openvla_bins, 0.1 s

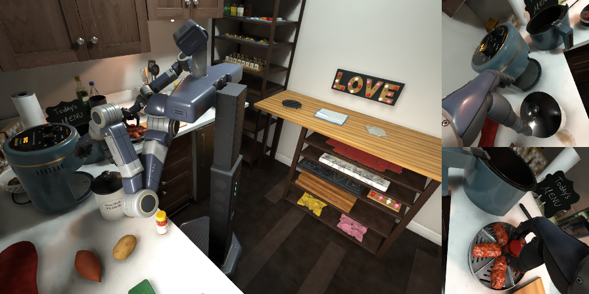R -551 -133 1428, -4 82 57, -99 5 -15, 33, tips 16 23 124, 24 71 125, 6 71 125, -10 40 66, -21 39 59. L -458 37 859, -5 83 56, 93 25 -28, 96, tips 15 12 123, 21 -106 124, 4 -106 125, -13 -107 122, -28 -104 102. Base. Camera 818, 5 -83 -56

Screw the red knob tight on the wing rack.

128 128 128 129 112 117 88 128 128 128 128 128 128 128 128 128 128 128 128 128 128 128 128 128 128 128 128 128 255 128 128 128 128 128 128 128 128 128 128 128 128 128 128 128 128 128 128
